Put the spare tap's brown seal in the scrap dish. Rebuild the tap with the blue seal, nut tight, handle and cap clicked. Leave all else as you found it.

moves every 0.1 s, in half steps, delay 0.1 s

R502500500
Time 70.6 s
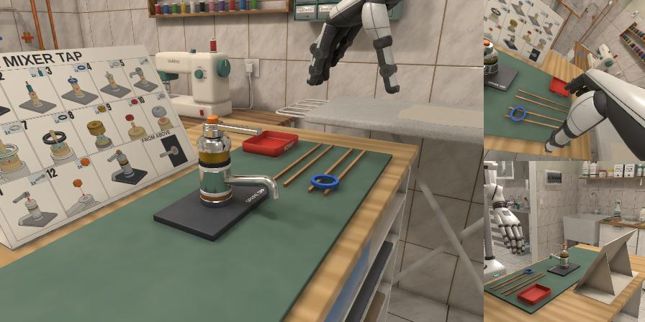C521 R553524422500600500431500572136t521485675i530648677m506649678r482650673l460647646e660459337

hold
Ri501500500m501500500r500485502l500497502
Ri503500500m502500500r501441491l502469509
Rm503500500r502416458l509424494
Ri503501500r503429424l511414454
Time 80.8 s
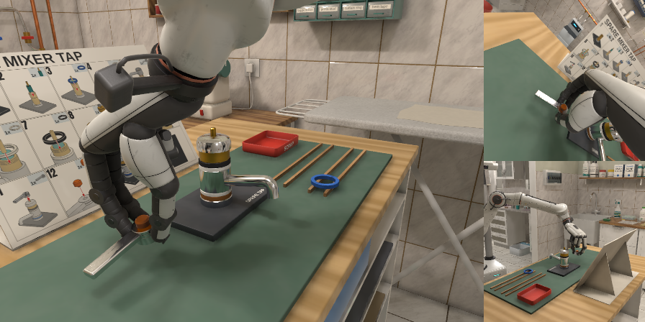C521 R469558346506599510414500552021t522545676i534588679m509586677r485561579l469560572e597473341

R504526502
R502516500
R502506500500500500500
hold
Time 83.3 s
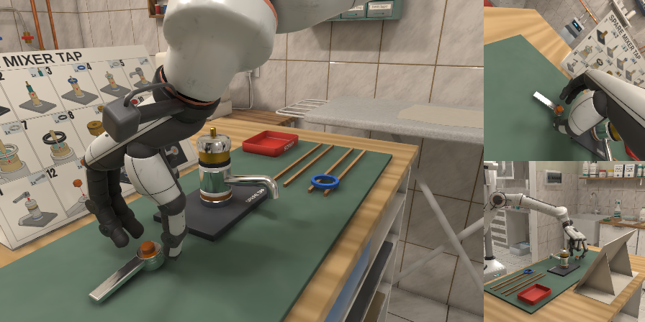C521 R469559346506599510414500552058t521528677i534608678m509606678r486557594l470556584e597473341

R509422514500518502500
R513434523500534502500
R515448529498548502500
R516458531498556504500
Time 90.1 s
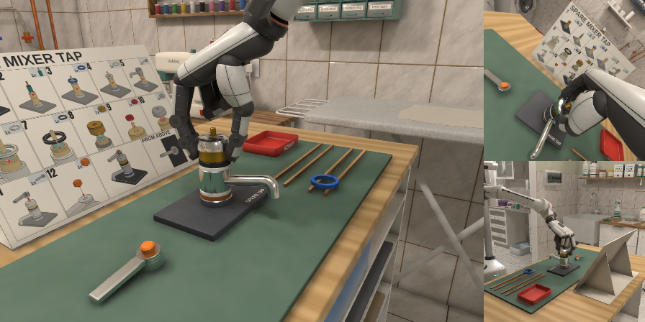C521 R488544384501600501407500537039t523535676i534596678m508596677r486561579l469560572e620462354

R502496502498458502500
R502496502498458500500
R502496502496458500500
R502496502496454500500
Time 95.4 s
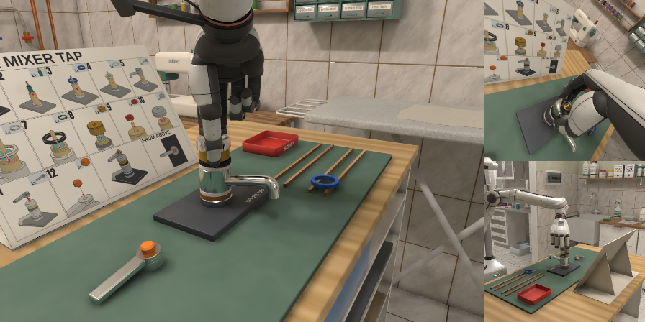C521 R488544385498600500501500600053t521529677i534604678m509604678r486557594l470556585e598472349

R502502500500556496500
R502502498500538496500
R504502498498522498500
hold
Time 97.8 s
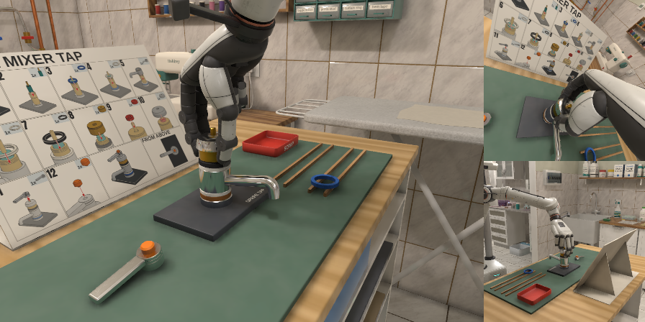C521 R488544384502600500438501578040t522535676i534596678m508597677r486558583l470558575e613464351

R504496502498440504500
R504496502498450502500r500502498l500501499
R504494502498452502500
R502494502498454502500
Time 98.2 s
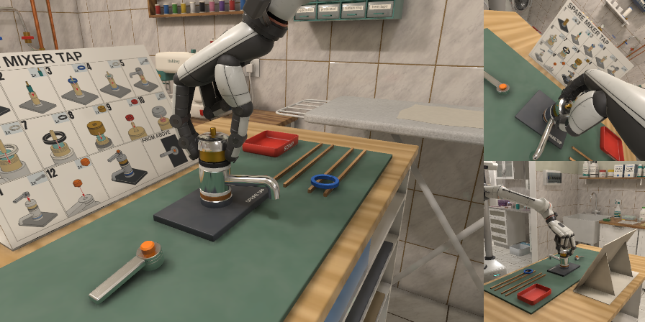C521 R488544384501600501409500540040t522535676i534596678m508597677r486559580l469559573e620462354

R502496502498458502500
R502496502498458500500
R502496502498454500500
R502494502496452500500
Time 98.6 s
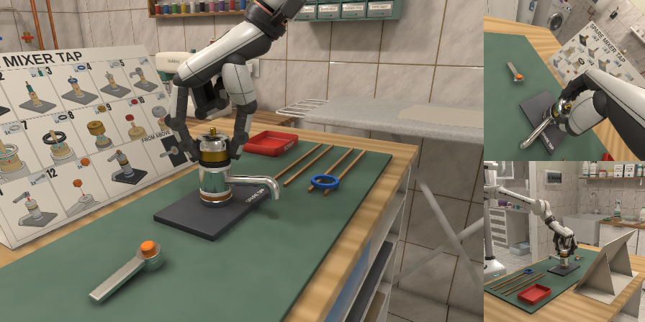C521 R488544384500600501400500507040t522535676i534596678m508597677r486560580l469560572e619462356

R502494502496448500500
R502494502498444500500
R502494502498438500500
R502494502498434500500
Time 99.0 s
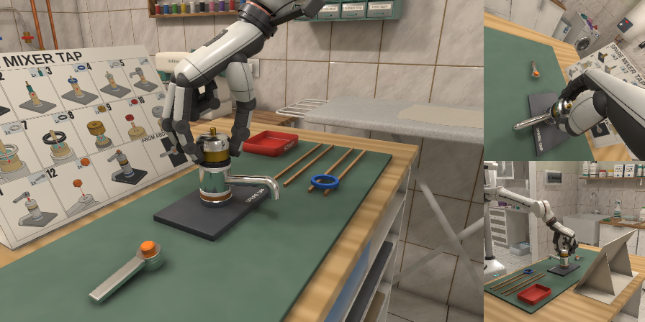C521 R488544384500600501405500468040t522535676i534596678m508597677r486560580l469560572e613465361

R500494502498430500500
R500494502498426498500
R500494502496424498500
R500494502498428498500
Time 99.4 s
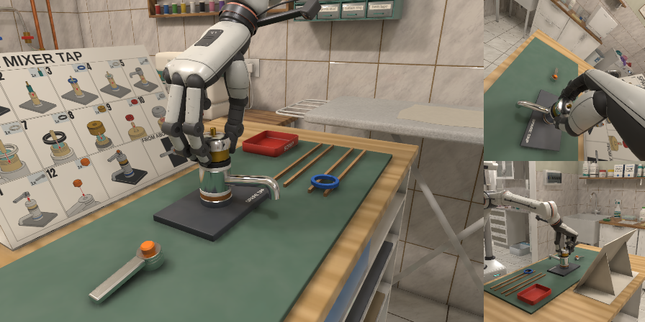C521 R488544384499600501435501424040t522535677i534596678m508597677r486560580l469560572e600474369

R500494502498438498500t500534489m500485495r500501499
R500494500498454498500
R500494500498474498500
hold
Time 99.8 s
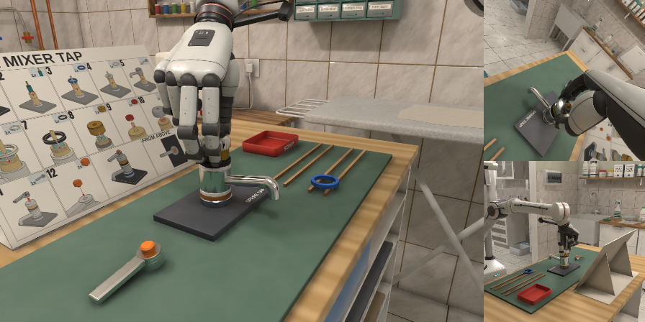C521 R488544385499600500475500403040t523535676i534596678m509597678r486561579l469560572e586487375

hold
Rt499529492i498486496m500487495
Rt499512497i499494498m500494498
R502494500500502500500t500499500i500501500m500501500
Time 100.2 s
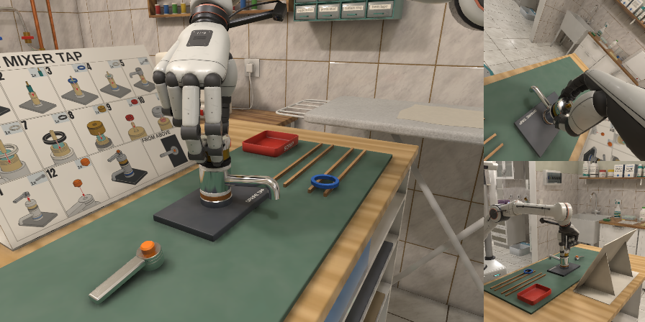C521 R488544385500600500479500402040t523535676i534596678m509597678r486561579l469560572e584490376

R502494500500504500500t500499500i500501500
R502494500500504500500t500499500i500502500m500502500
R502496500500508500500t500499500i500502500m500502500
R502496500500520500500t500497500i500505500m500504500r500500501l500500501
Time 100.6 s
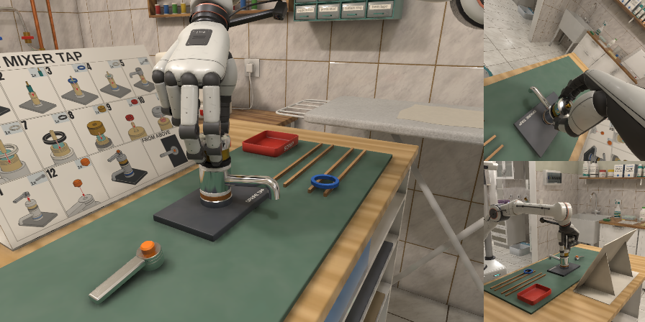C521 R488544384500600500477500403045t523532677i534598678m509599678r486561579l469560572e584489376

R504496500500534500500t499496500m500504500r500499502l500500504
R504496500502552502500i499503500r500497509l501497507
R504498500502566502500t499499500r500498506l501496508
R504496498502572502500r500496506
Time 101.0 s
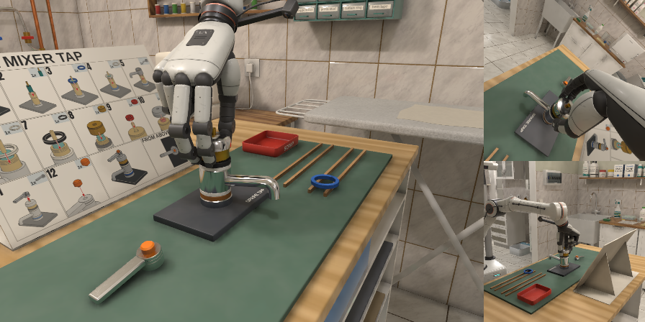C521 R488544385501600500453500412053t523529677i534603678m509603678r486559583l469559576e592481373

R504496498502570504500t499501500r500498505l500500502
R504496498502568504500l501500503
R506496500502564504500r500500503
R504496500502560504500r500501502
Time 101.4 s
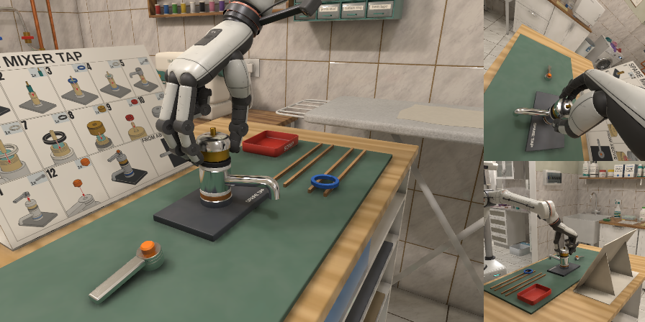C521 R488544384502600499415501448053t522529677i533603678m509603678r486556591l469556582e607469365

R504496498502556502500r500501502l500500501
R504498498504552502500
R502498498504546502500
R502496500504544502500
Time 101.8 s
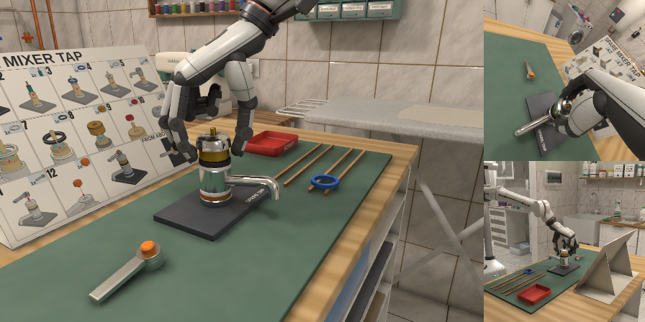C521 R488544384501600499401501489053t522529677i533603678m509603678r486557593l469556584e616464359

R504496500502542500500
R504496498502540500500
R502498498504542500500
R502498498504542500500
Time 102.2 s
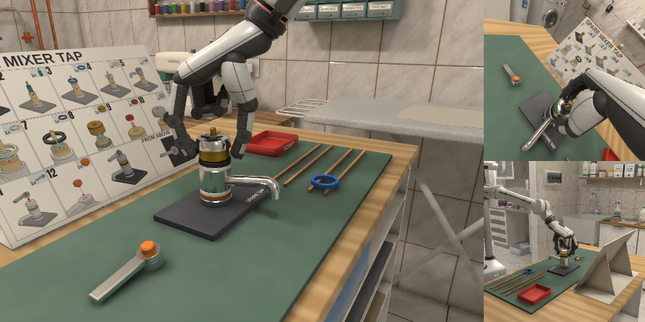C521 R488544384500600499402500522053t522529677i533603678m509604678r486557593l469556584e620462356

R504498500502542500500
R504498500502546498500
R502498500502554498500
R500500500502566498500
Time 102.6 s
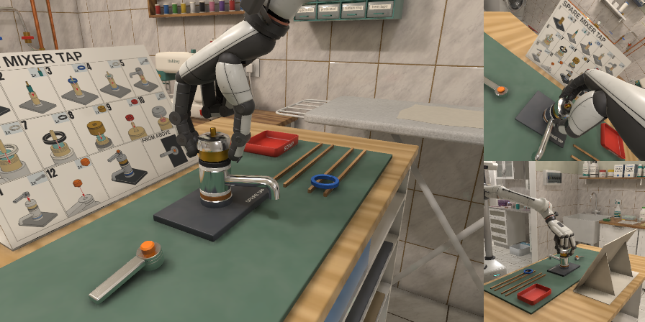C521 R489544384500600499415501553053t522529677i533603678m509604678r486557593l469556584e620462353

R502498500504574498500
R502498500504580498500
R502498500504584498500
R500500502502582496500
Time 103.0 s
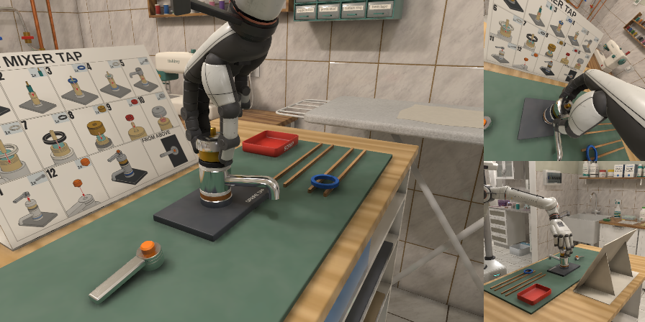C521 R488544384499600499455501590053t522529677i533603678m509604678r486557593l469556584e611465350

R500500500502578496500
R502500500502574496500
R502500498500570496500
R502502500500556498500
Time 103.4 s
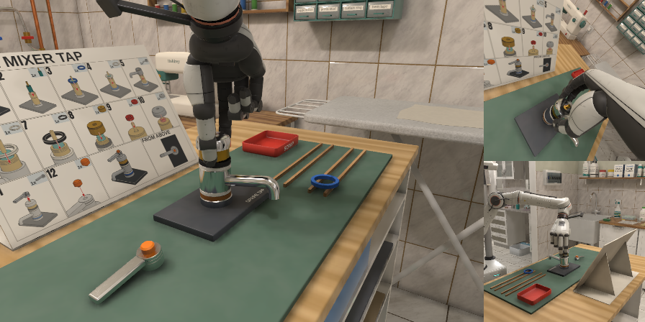C521 R488543384499600500515500599053t522529677i533603678m509604678r486557593l469556584e593476349

R502502500500540498500
R504500500500522498500
hold
R504500500
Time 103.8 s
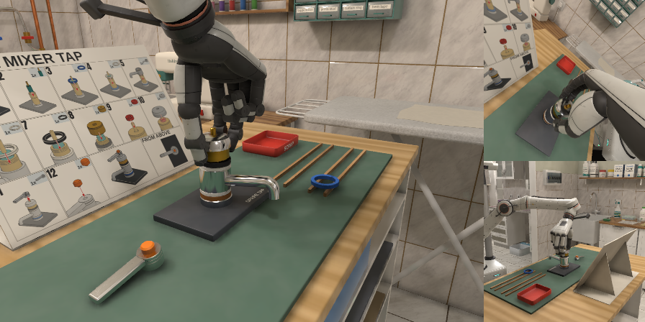C521 R488544384499600500545500589053t522529677i533603678m509604678r486557593l469556584e582485349

hold
hold
hold
R502498500498498500500t500505500i500495500m500495500
hold
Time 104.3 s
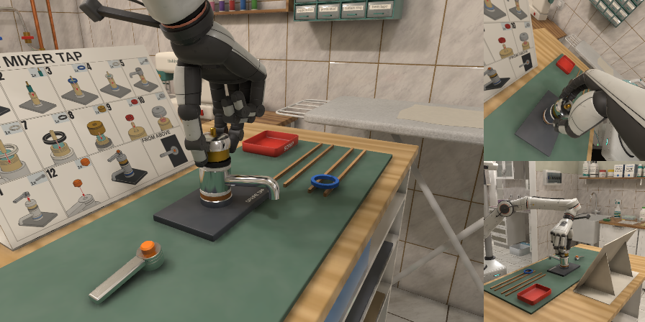C521 R488544384500600500545500589053t522529677i533603678m509604678r486557593l469556584e582486349

R504498500500496500500t500505500i500495500m500495500
Rt500499500i500495500m500495500
R504496498500494500500t500501500i500499500m500499500
R502498498500488500500t500513497i499494498m500495498r500501499l501500499
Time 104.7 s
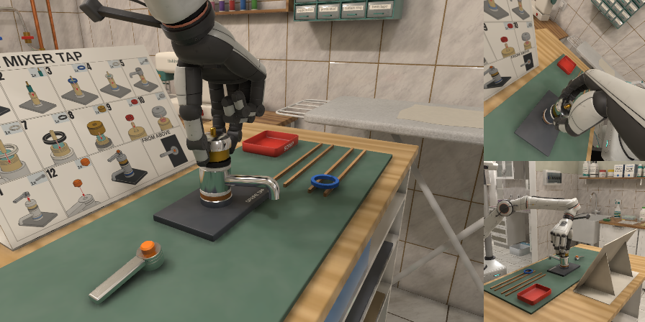C521 R488544384500600500543500590044t522533677i534598678m509598678r486557593l469556584e582485349

R502498498500474500500t502527493i499489497m500490496r500500496l501501496
R504496500500462500500t503535489i498483495m499484494
R504494500500446502500t503533490r500500496l501501496
R504494502500432502500t502533490i498483495m499484494r500500496l501501497
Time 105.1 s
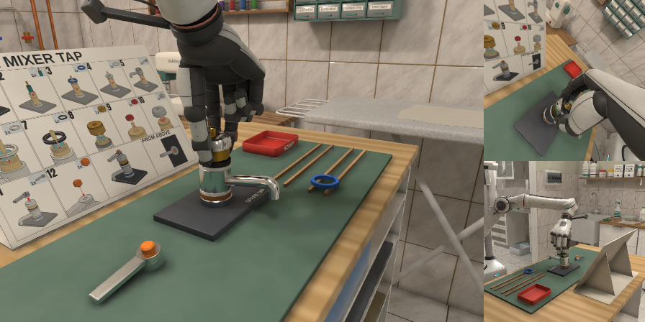C521 R488544384501600500525500597040t522536676i534597678m509598677r486557590l470557581e588480349

R504494502500422502500r500500496l501501497
R504494500498416504500i498483496r499501496l500501497
R504494500498412504500r499501496l500500497
R504494500498410504500r500501496l500501497
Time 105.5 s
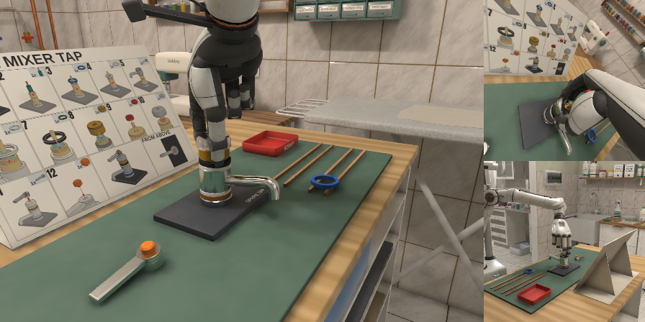C521 R488544384502600500468501595039t522536676i534597677m508597677r486557585l470558577e605468350

R504496500498420504500
R504496500498430504500r500501497l500501497
R504496500498440504500
R504494500498448502500r499502498
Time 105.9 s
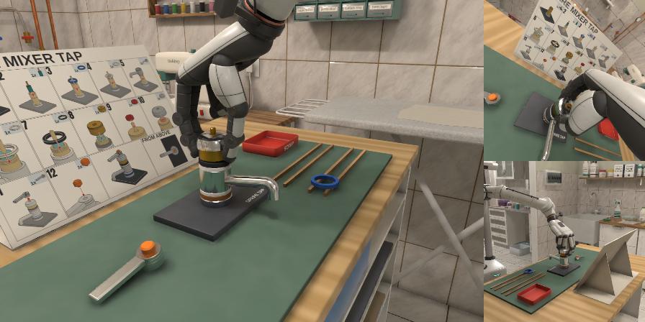C521 R488544384501600501419501558039t521536676i534596678m508597677r486558581l469559574e618462353

R502494502498454502500
R502494502496456502500
R502494502496456502500r500502499
R502494500498456502500
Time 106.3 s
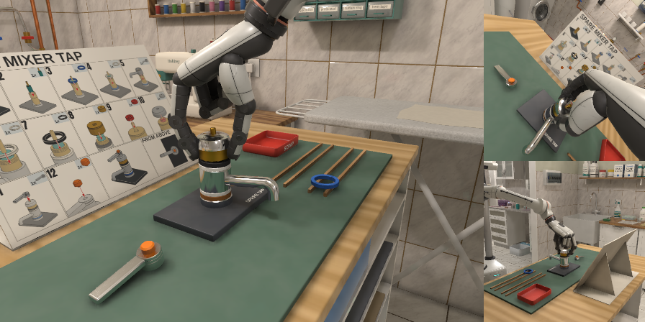C521 R488544384501600501403501524039t521536676i534596678m508597677r486560580l469559572e620462355

R502494500498456500500
R502494502498454500500
R502494502498448500500
R502494500498444500500
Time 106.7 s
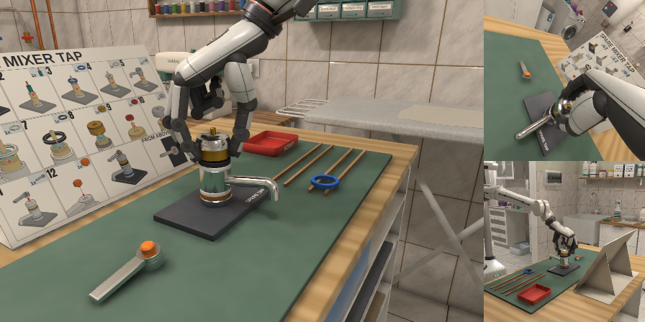C521 R488544384500600501401500489039t521536676i534596678m508597677r486561579l469559572e617463358

R502494500496440500500
R502494500496434500500
R500494500498430498500
R500494500498428498500
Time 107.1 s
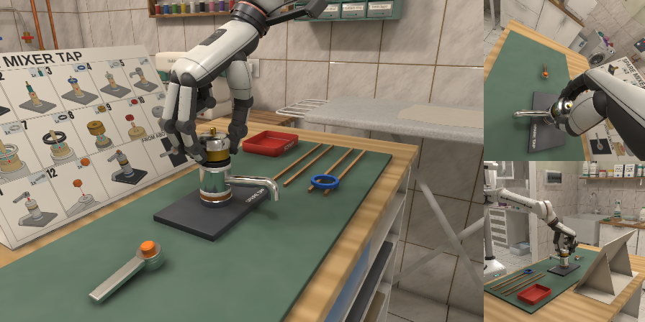C521 R488544384499600501417500445039t521535676i534596678m508596677r486561579l469559572e608468365

R500494500496426498500
R502494500498428498500
R502494500498440498500
R500494500498456496500
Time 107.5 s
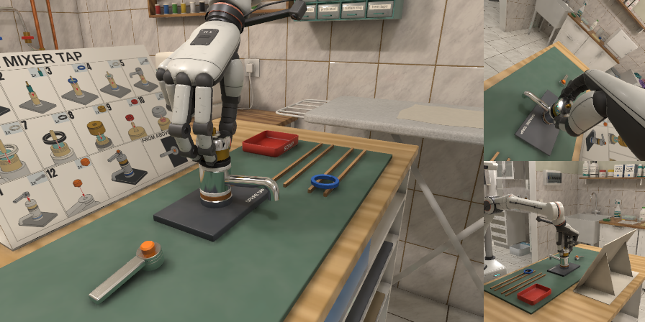C521 R488544385498600501459500409039t522536676i534596678m508596677r486561579l469559572e592481373

R500494498498474496500
R502494498
Ri497483495m501486496
hold
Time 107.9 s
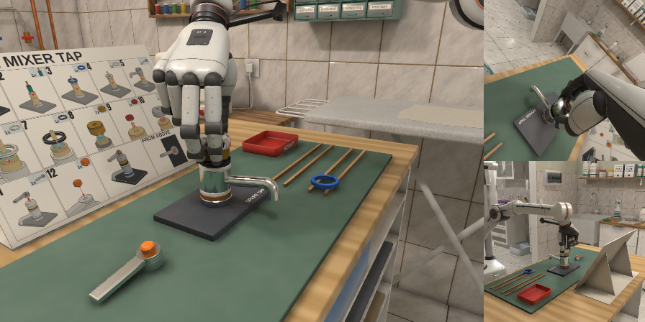C521 R488544385499600500480500402039t523535676i534596678m508596677r486561579l469559572e584490376

Rt500529492i497485496m500488496
Rt500512497i499494498m499495498
R504494500500502498500t500499500i500501500m499500500
R502494500500504498500i500501500m500501500
Rt500499500i500502500m500502500
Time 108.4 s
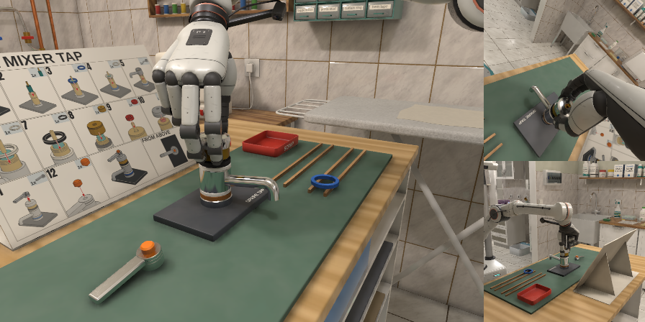C521 R488544385500600500480499402041t523534676i534597678m508596678r486561579l469559572e584490376

R504496500502504500500t500499500i500502500m500502500
R504498500502508500500t500497500i500505500m500505500r500500501l500500501
R504498498500518500500t499496500i499505500r500499502l500499502
R504498500500530500500m501504500r500497509l501497508
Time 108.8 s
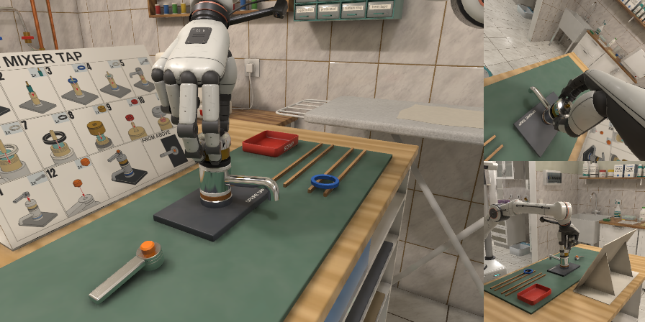C521 R488543384500600500476500403047t523531677i535600678m508599678r486561579l469559572e585489376

R504496500500548502500t499499500r500498506l501498505
R504496500500564502500t499500500r500496506l501498508
R504496500502570502500i500499500r500497505l501499506
R504498500502572502500
